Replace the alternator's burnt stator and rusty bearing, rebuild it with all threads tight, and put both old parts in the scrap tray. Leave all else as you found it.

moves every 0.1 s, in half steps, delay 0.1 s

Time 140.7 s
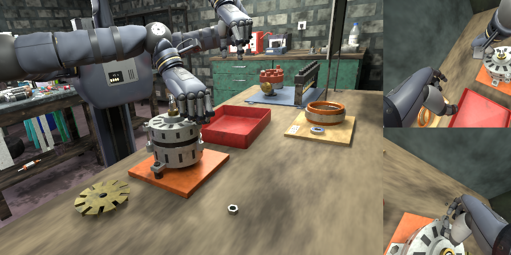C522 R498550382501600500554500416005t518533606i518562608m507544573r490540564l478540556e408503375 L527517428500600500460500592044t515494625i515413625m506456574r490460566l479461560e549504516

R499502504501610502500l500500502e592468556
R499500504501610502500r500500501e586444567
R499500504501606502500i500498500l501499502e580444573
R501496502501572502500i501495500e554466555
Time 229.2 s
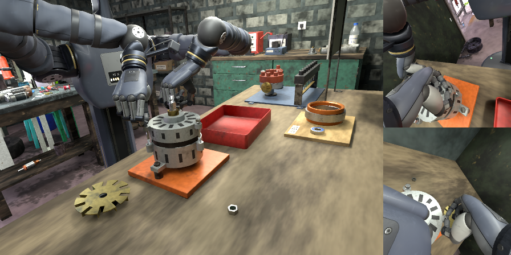C522 R466550386500600500504500400001t517535607i518559608m507543574r490541566l479540559e395480378 L486550411500600500596500528000t517464606i518442608m506457574r490460566l479461560e542513486

R499500498500408500500t501508495i502492495m500500497r500500497l500500497 L501498502498410501500t502492495i502509495m500500497r500500497l501500497
R500498500500414500500t501511494i502490493e414524491 L501498502500414500500t502491496i502510495m500500497e508444535
R501498502502416499500t501508496i502490494m500500497r500500497 L501500502500416500500t502490495i502511494m500500497r500500497l501499497
R501498502501418497500t501509496i502489494m500500497r500500497l501501498e434518498 L499500504500418500500m500500497r500500497e491450505
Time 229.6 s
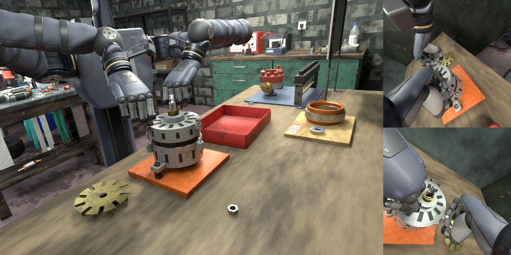C522 R466550385499600500565500424000t518536605i519557607m507543572r490541563l479540557e377485374 L486550411500600500557499582000t516465605i519443607m506457571r491460563l479461557e545503496

R503498501501420497500t500509496m500500497l501501498 L499500504500420500500m500500497l500500498e486450490
R501500502500422500500m500500497r500500497l500501498 L499500504500422500500t504489495m500500497r499500497l500500498
R501500502500424500500m500500497l500500498 L499500504500424500500
R501502504500424500500i503488492m500500497r500501497l500500498 L498502505499424498500m500500497r500499497l500499498
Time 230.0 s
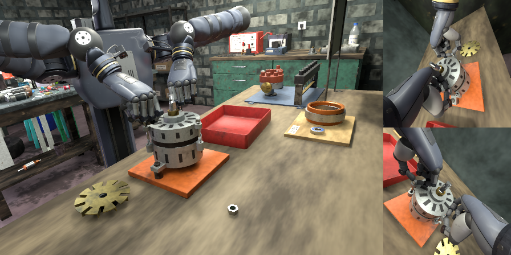C522 R467550385499600500597500474000t519537605i518558609m507543568r490541560l479541554e365489374 L486549412499600500501500600000t516464605i519443607m506456567r490460560l479460554e543493495

R502502506502422499500e505562483 L498502505501422497500e463470439
R500502506502420499500m500501498r500501498l500501498e521570482 L495502504502420499500
R499502503500412500500 L495502504502412499500m500499498r499499499l500499499
R501504502500402500500 L495502504502402499500e439482420
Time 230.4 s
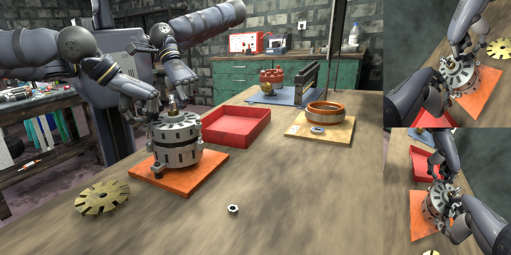C522 R467549385500600500595500532000t517537606i525556607m507543565r490542557l479541552e366500371 L487549412499600499446500584000t515464606i519443608m506456564r491459557l479459552e536487484

R502502499501396502500t502509495i495491494m500501498r499501499 L494504502502396499500
R502504499501392502500 L494504500504394499500r500498499e425476427
R504504499501392502500 L494504500504392501500e412452440
R504504499501392502500 L493504498504390499500e410448452
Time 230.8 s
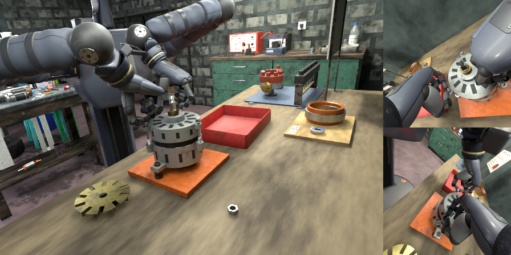C522 R467549386500600499546500589000t519536606i518557608m507545563r490542556l478542551e381507369 L486549413499600499403500524000t515463605i519442608m506455563r490458556l478458551e523483468

R504502499501414502500 L493504498502414499500e431466468
R502502499501458502500 L495502498502458499500
hold
hold
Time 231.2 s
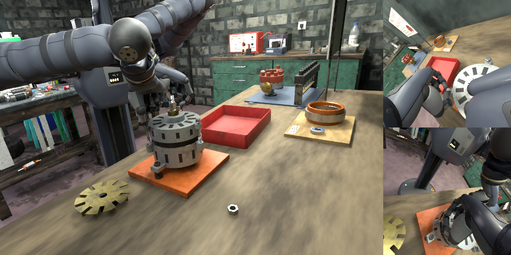C522 R467549386501600500490500599000t520536605i518557608m507545562r490542556l478542551e397508371 L486549413501600499406500465000t515463605i519443607m506455563r490457556l478458551e509476462

Rt500507497i502492496 L497502499t504493496i502508496
Rt500502499i501497499 Lt501498499i500503499
Rt500499500i500501500 Lt500501500i500499500
Rt500498500i499502500 Lt499502500i499498500
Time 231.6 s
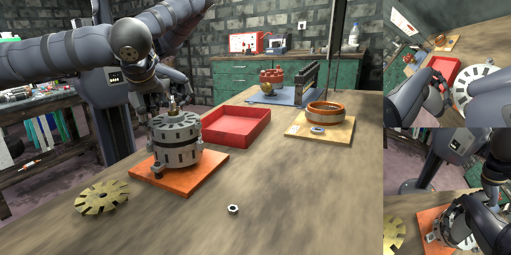C522 R467549386501600500490500599000t520536606i519557608m507545562r490542556l478542551e397508371 L485549413501600499406501465000t516463605i519443607m506455563r490457556l478458551e509476461

Rt500496501i499504500 L498504501t500504501i500496500
R500502500t500497500 Lt500503500
Rt500497500i499503500 Lt500503500i500497500
Rt499498500i500503500m500499505r500499502l500500503 Lt501503500i499497500m500501505r500502503l500501502
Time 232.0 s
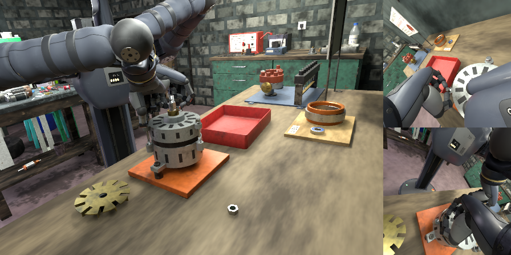C522 R468550386500600500490500599005t520533606i518561608m507545562r490542556l478542551e397508371 L485550413500600500406500465004t515466606i518439607m506455563r490457556l478458551e509476461

R499500503500498500500i500502500m500498507r500498506l500499503 Lm500502507l501502506
Rt499499501m500499508r500500505l501498506 Lt502502501m500501508r500502507
R500500500t499499501m499500506r500500503l500499503 Lm500500506r500500504l500500502
Rm499500505r500500502l500500503 Lm500499504r500500502l500500502
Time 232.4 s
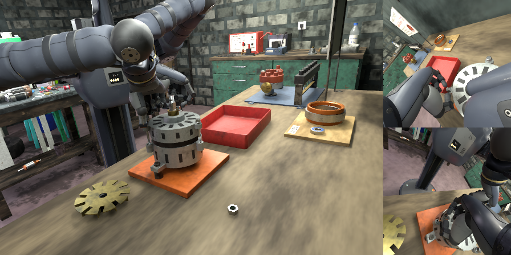C522 R467550386500600500489500599007t519531606i518563608m507543569r490541561l478540555e397508371 L485550413500600500406500465007t517469606i518436607m506457570r490459560l479460556e509476461

Rr500500502l500500502 Lm500500502r500500502
Rr500500502 Lm500500502l501501503
Rr500500502 Lr500500502
R500496500l501500501 L500496500r500500502
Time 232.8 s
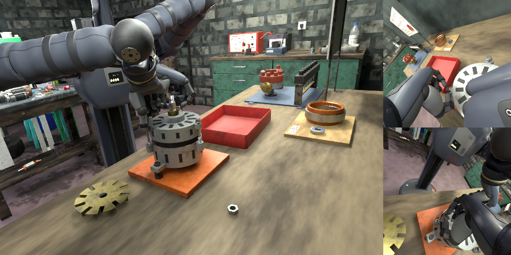C522 R467550386500600500489500599008t518530607i518564608m506543574r490541564l478540558e397508371 L485550413500600500406500465008t518470606i518436607m506457574r490459564l479461559e509476461

R500480500 L501480502e491474510
R497464499r500499501l500499501 L499462504e483456517
R491450499l500499501 L499450509e489458523
R488444496 L500446513e489456527
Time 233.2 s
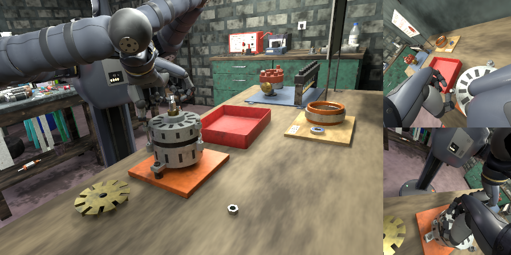C522 R467545386500600500489500599008t518530607i518564608m506543574r490540565l478539559e398506371 L485544414500600500406500465008t518470606i518436607m506457574r490459566l479461560e507471463

R490450495 L502452512e483454530
R492464495 L502464510e487466524
R495480498 L500480506
R497494499
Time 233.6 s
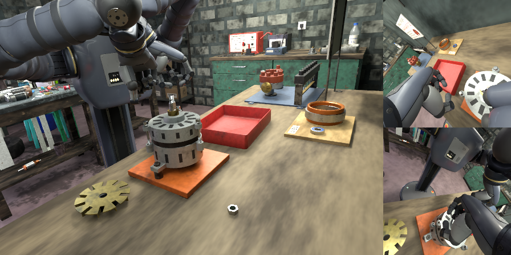C522 R465535385500600500489500599008t518530607i518564608m506543574r490540566l478539560e396501372 L485535416500600500406500465008t518470606i518436607m506457574r490459566l479461560e505462469

hold
hold
Li500500501
Lt500503504i499496506m500500504
Lt500514514i498484515m499497520
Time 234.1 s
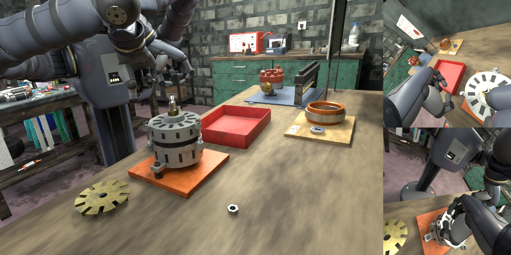C522 R465535384500600500489500599008t518530607i518564608m506543574r490540566l478539560e396501372 L486535416500600500406500465008t518470606i518436608m506457574r490459566l479461560e505462469

Lt502530517i502470516m498476541
Lt499535511i505469509m500445543
Lt498526503i506478501m501447527
Lt497513499i505489498m502462507
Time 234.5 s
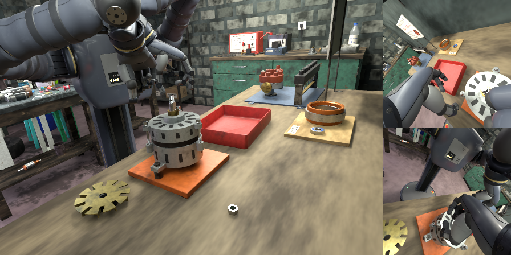C522 R465535384500600500489500599008t518530607i518564608m506543574r490540566l478539560e396501372 L486535416500600500406500465065t518499624i519405626m504433618r490459566l479461560e505462469

Lt498505499m501484500
hold
hold
Rt500497504i499504506m500500505
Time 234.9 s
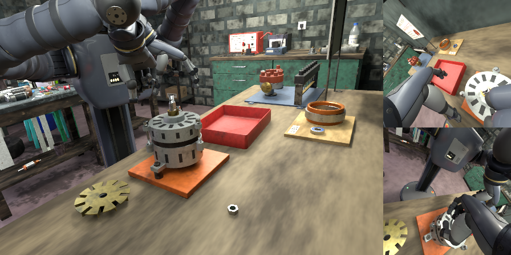C522 R465535385500600500489500599008t518530607i518564608m506543574r490540566l478539560e396501372 L486535416500600500406500465096t515512623i524394624m506394625r490459566l479461560e505462469

Rt500486513i498517515m499503520
Rt501470517i500530516m499524542
Rt499465511i506533508m500555543
Rt498473503i506520502m501553527
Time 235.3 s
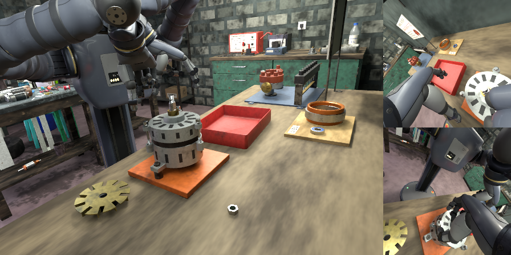C522 R465535385500600500489500599050t519508623i517590625m505555609r490540566l478539560e396501372 L486535416500600500406500465096t515512623i524394624m506394625r490459566l479461560e505462469

Rt497487499i505511499m501538507
Rt498495499m501516500
hold
R500500500500504500500t499504501i501496501m500495500 L500500500498502501500t500496501i500508502m500504500
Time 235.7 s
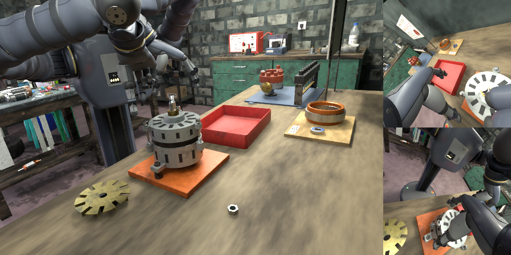C522 R465535385500600500489500599096t516488623i523605625m506605625r490540566l478539560e396501372 L486535416500600500406500465096t515512623i524394624m506394625r490459566l479461560e505462469

R501500502500516500500t500513501i500488501m500488500 L505500496492514503500t500489501i500516501m500512500
R501500502500530500500t500515501m500488500 L512498491489528506500t500486501i500514501m500512500
R501500502500538500500i500493499m500495500 L514498491488534507500t500489500i500505500m500511500
R501500502500540500500i501500499m500495500e466492495 L516500490485536505500t500495500i500502500m500505500
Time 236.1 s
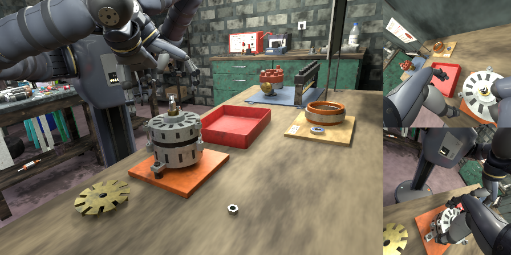C522 R465535385500600500504500600076t515502625i523592626m506593625r490540566l478539560e393501371 L487535414497600495402496479077t515500624i524409625m506406625r490459566l479461560e508462472

R500500500500538500500i500498500 L516500490485536505500t500498500i500503500m500501500
R500498500500538500500t500506500i500499500l500500499 L514500491485534505500i500502500m500502500
R502500499500538500500t500501500i500498500l501500500 L514500491486534507500
R502498499499538498500t500499500 L516500490486534507500
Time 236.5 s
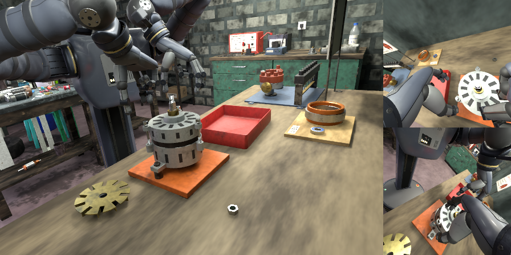C522 R465535385499600500534500594069t515506624i524591626m506590625r490540566l478539559e385501370 L490535412490598485401491506071t515496624i524411625m506410625r490459566l479461560e517462479

R501500502499538498500i500499500 L517500489485534505500e541512543
R501500502502538499500 L516500490485534505500
R500500500502538499500e465490502 L514500491485534505500
R500498500500538500500 L516500490486534507500
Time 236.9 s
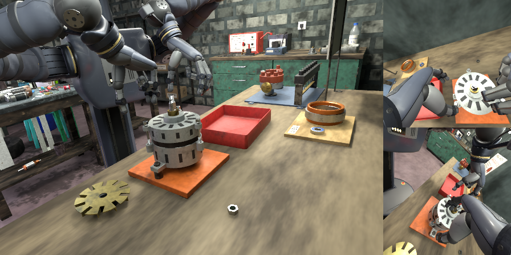C522 R465535385500600500559500581070t515504624i524590626m506590625r490540566l479539560e378500370 L493535409481596479406489533070t515496624i524411625m506411625r490459566l479461560e526466488

R501498502500538500500 L517500489486534507500
R501500502500538500500 L516500490485534505500
R500500500500538500500 L516502490485534505500
R500500500500538500500 L515502488486534507500
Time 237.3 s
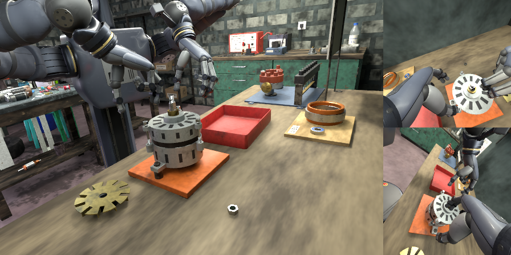C522 R465535385500600500580500560070t515504624i524590626m506590625r490540566l479539560e371498371 L496535407470592475419490558070t515496624i524411625m506411625r490459566l479461560e535473497

R500500500499538498500 L515500488486534507500
R500500500500538500500e477482508 L517500489485534505500e524534536
R500500500502538499500 L517500489485534505500e520534533
R500498500504538499500 L515500488486534507500e520538527
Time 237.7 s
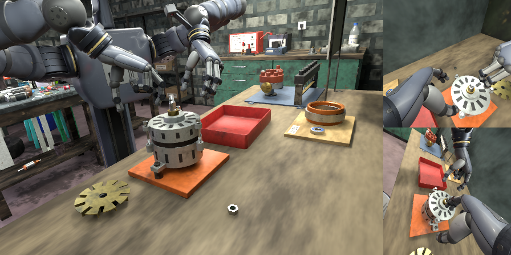C522 R465535385500600501594500534070t515504624i524590626m506590625r490540566l479539560e366496372 L499535404459588475437493578070t515496624i524411625m506411625r490459566l479461560e542481506

R500500500509536497500 L514500486486534507500e518538521
R499500498512534493500 L515502488485532505500
R499500498514534493500 L510502492491520503500
R500500500514534493500
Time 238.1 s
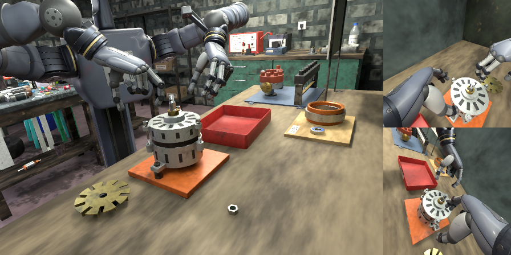C522 R466535385504600507600495508070t515504624i524590626m506590625r490540566l479539560e361494373 L502535402449583477458500591070t515496624i524411625m506411625r490459566l479461560e545489510

R497500499514534493500 L498498501
R497500499516534492500
R500498500516536492500
R500500500514536493500e481494507
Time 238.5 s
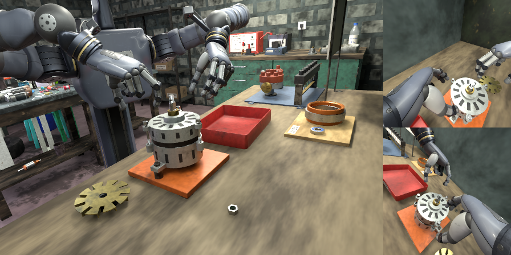C522 R466535385513598517598490481070t515504624i524590626m506590625r490540566l479539560e356495374 L502535402449583477459500591070t515496624i524411625m506411625r490459566l479461560e546490510

R498502501514534493500
R498500501514534493500
R497500499515534495500
R497500499515534495500
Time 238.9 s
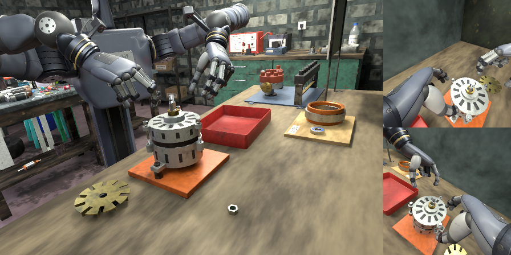C522 R466535385524595522588489455070t515504624i524590626m506590625r490540566l479539560e353494376 L502535402449583477459500591070t515496624i524411625m506411625r490459566l479461560e546490510

R498502501514536493500
R500502500514536493500
R500500500516534492500e499494503
R499500503517534494500
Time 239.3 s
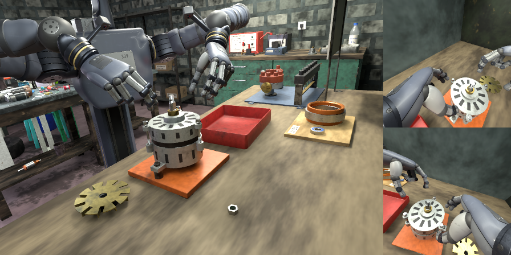C522 R466535385535590525573491432070t515504624i524590626m506590625r490540566l479539560e351495376 L502535402449583477459500591070t515496624i524411625m506411625r490459566l479461560e546490510

R499500503515534495500
R498502501514534493500
R498502501514536493500
R498500501514534493500
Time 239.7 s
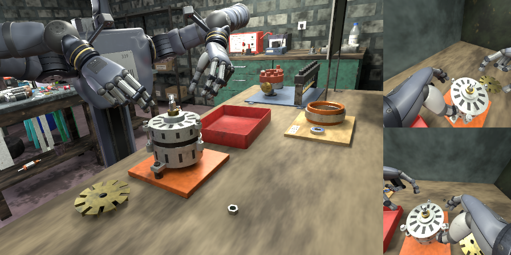C522 R466535385546585525552496415070t515504624i524590626m506590625r490540566l479539560e352494376 L502535402449583477459500591070t515496624i524411625m506411625r490459566l479461560e546490510

R499500503509520497500
hold
R500500500500500500500
hold
R500504500 L500504500
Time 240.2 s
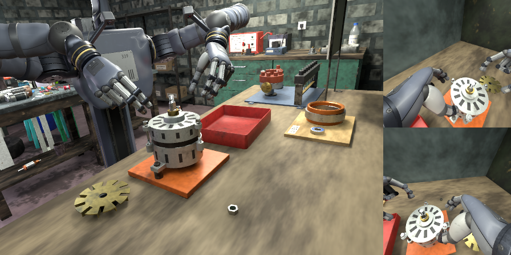C522 R466535385551583523541500409070t515504624i524590626m506590625r490540566l479539560e353494376 L502535402449583477459500591070t515496624i524411625m506411625r490459566l479461560e546490510

R501526502 L500526500
R501550502 L497550499
R503560501e508520493 L499562498
R502562499e511518494 L499562498500502500500
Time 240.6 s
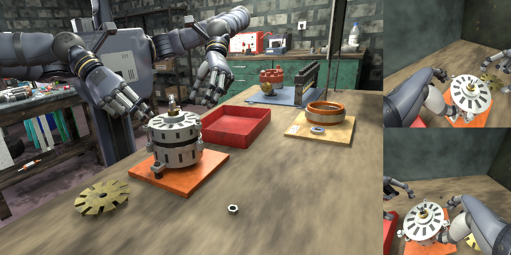C522 R466542386551583523541500409070t515504624i524590626m506590625r490540566l479539560e354497375 L501542401449583477459500591070t515496624i524411625m506411625r490459566l479461560e546493510

R503556501 L497556499
R503546503 L496546499
R511526507 L488526496e500508487
R520510510500502500500 L480510492e495496481
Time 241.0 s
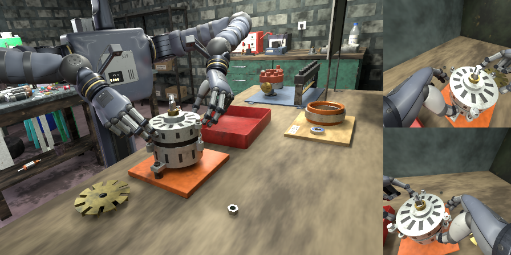C522 R467553386551583523541500409070t515504624i524590626m506590625r490540566l479539560e356501373 L501553401449583478460500591070t515496624i524411625m506411625r490459566l479461560e547498508

R523502511 L477500489
R524500513 L473500489
R527498516i502497500 L469498490
R528498518t503504501i503497501m500499500 L467498491t503497500
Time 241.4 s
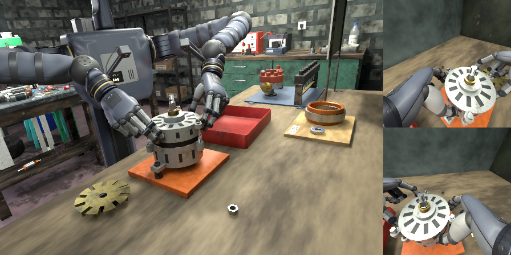C522 R471554387551583522539500408076t511501624i521594625m506590625r490540566l479539560e362502372 L497554399450583477458500591075t511499624i521407625m506411625r490459566l479461560e546498504

R523498515t506516501i503491501m500494499r500500499l500501498 L470500494t505491501i503507501m500503500l500500499
Rt508530500i503482502m500488499r500500497l500500497 Lt508480501i504513501m500508499r500500498l500500498
Rt511547494i502472501m501479497 Lt509469499i504519501m500513498r500500497l501500497
Rt513561485i502464499m501471494r500500497l500500497 Lt509472500i504518502m500511499r500500497
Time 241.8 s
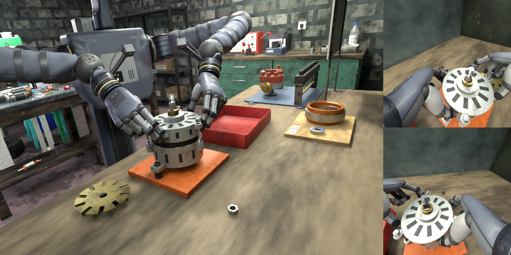C522 R473554388551583522538501408079t504500623i520598624m505590625r490540564l479539557e365501371 L496554398450583477458500591075t506499623i519404624m506413625r490459565l479461558e546498502

Rt514560485r500500497 Lt509479501i504514502m500507500r500500497l501500497
R516500515t516550489i501468499m501477495l501501498 L477502496t509486501i504511501m501504500r500500497
R518498521t520525496i500476499m501486497r500500497l501501498 L478498497t510491502i505508501m501501500l500499498
R519490523t520513500i501482500m501493498l500501498 L476492498r500499499
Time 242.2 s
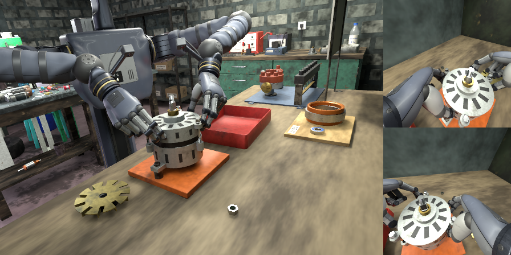C522 R472554386550584521537501407045t495526620i521592625m505580624r490540561l479540555e364501371 L496553398450584477457499590074t505499623i519405624m505414625r490460561l479461555e546497502

R519482523t519504503i502487501m501497500r500501497l500500498 L477486496
R517476524t520495504i502492500m501502500r500501497l500501498 L476480498l500500501
R517468524t520488505i503496501m502506501l500501498 L477472500r500500501
R517462524t520488505i503497501r500501499e510476503 L478464499
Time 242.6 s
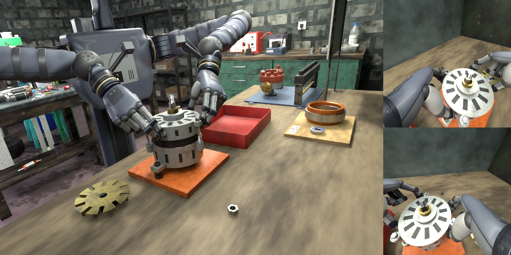C522 R472552386550584521538501407051t495522621i520593625m505582624r490541557l479541552e364500371 L496551398450584477457499590076t504499623i519404624m505413625r490459560l479460555e546497502

R516454522t520491504m501503501r500502500 L479454501r500500502l500500501e492474496
R513446519t521496503i503494501m501500500r500501502l500500502 L481444500l500500501e493472498
R510446516t520500503r500500503l501499503 L479446501e493474498
R509448514t520505503i502492501m501497500 L480446499
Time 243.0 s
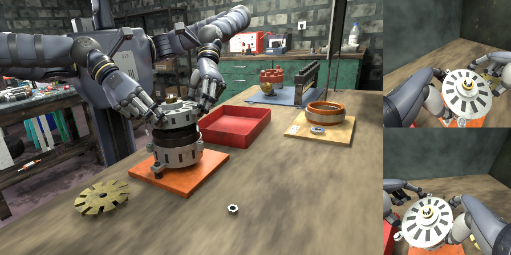C522 R474543388550584522539500408070t495507622i522596625m505588625r490542558l478541552e364495372 L496543398450584478458499591076t501499622i520404624m506412625r490459562l479460556e545492503

R509448512 L482446498
R510446511t519508503r500500501l500500501 L484448497
R510448511 L483448495
R510448509 L482446496
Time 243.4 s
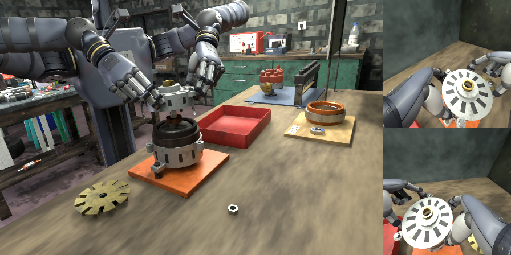C522 R473532388551584522540500408071t496505621i522595625m506587625r490542560l479540554e363491374 L495532398450584478459499591076t500500622i521405625m506413625r490459562l478460556e544488504

R510448509r500500501 L482448496
R510452511 L482450498
R510462511 L482462498e490480497
R510478511 L484478497
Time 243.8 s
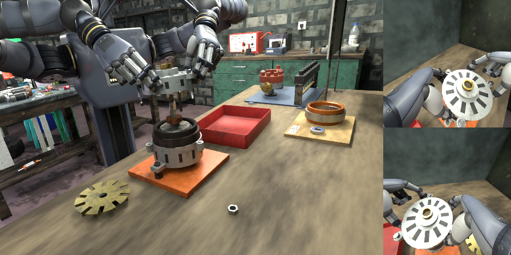C522 R473523388551583522540500408071t496505621i522595625m506587625r490542561l479540555e362487375 L495523398450584478459499591076t500500622i521405625m506413625r490459562l478460556e543485505

hold
hold
hold
hold
R508496482e498498501 L480496469
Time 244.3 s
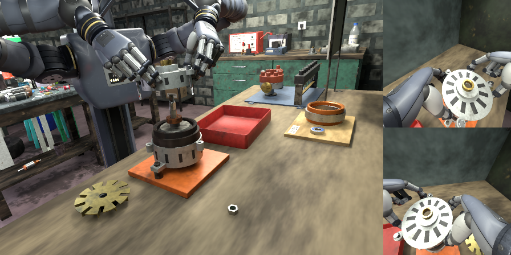C522 R473522388551584522540500408071t496505621i522595625m506587625r490542561l479540555e362486375 L495522398450584478459499591076t500500622i521405625m506413625r490459562l478460556e543484505

R506496451e487506500 L478496438
R502498429e485514499 L474496416
R499498422 L471496408
R501496421 L472496410
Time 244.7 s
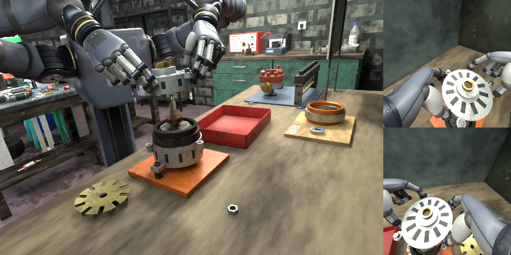C522 R473522375550584522540500408071t496505621i522595625m506587625r490542561l479540555e359488376 L495522385450584478459499591076t500500622i521405625m506414625r490459562l478460556e540484496

R503496425 L474494411
R503494425r499500499 L474494410
R501496421 L473494408
R503496420e511504496 L473496408e444512420
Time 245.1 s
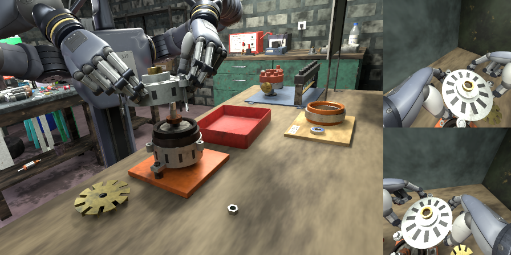C522 R471522356550583522540500408071t497505622i522595625m506587625r490542561l479540555e356492375 L493522366450584479459499591076t500500622i521405625m506414625r490459562l478460556e533487479

R504496422e515502495 L474496410
R503496425e519504493 L474496410
R504504428 L473504414
R506528445 L474528433
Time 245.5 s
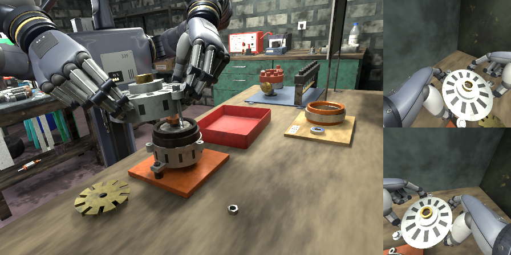C522 R469522337550583522540500408071t497504622i522595625m506586625r490542560l478540555e358494374 L492522347450584479460499591075t500500622i521405625m506414625r490459562l478460556e520491462

R507550468 L475554456
R512564491 L479568478
R513570506 L482572492
R513572512e503518497 L482574498
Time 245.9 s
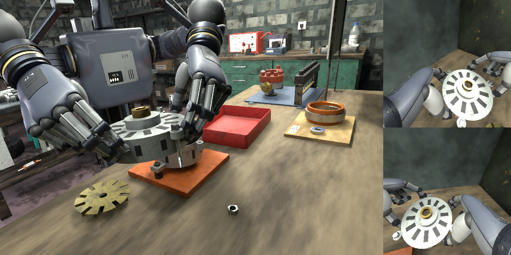C522 R468535329550583522540500409071t497504622i522595625m506586625r490542560l478540555e360499373 L491535340450584478459499591075t501500622i521405625m506414625r490459562l479460556e512500453

R511574513l500500499 L480574497
R510574511r500500499 L480574497
R512574510 L480576497
R513574512 L482576498
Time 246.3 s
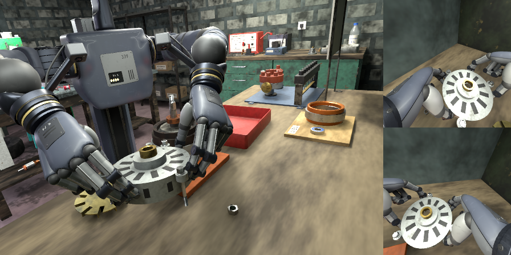C522 R468552329550583522540500408071t497504622i522595625m506586625r490541560l478540554e359505372 L491552340450584478459499591075t501500622i522405625m506414625r490459562l479460556e513509453

R513572512 L482574498
R512566510e518520496 L482568496e489552498
R512560510 L480560497e487550494
R514542510l501500500 L480544497
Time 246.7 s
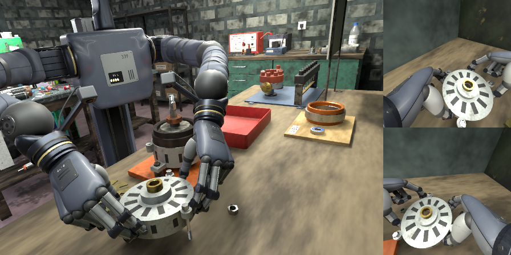C522 R468568330550584522540500408071t498504622i522595625m506586625r490541559l478540554e361511371 L491568340450584478460499591075t501500622i522405625m506414625r490459562l478460556e513519453

R514526510 L482526496
R514516510 L482516496
R513514512 L480518497
R512516510 L480518497
